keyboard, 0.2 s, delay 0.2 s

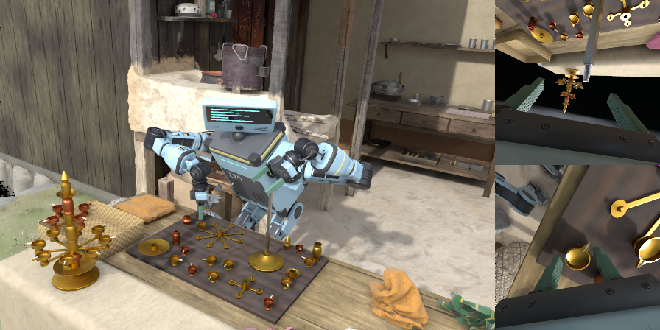R -178 857 1669, 0 100 0, 24 0 -97, 54. L 76 556 1327, -75 58 -32, 39 0 -92, 110. Base. Camera 900, 2 34 94, 100 -5 0

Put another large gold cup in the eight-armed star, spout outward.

R> x40
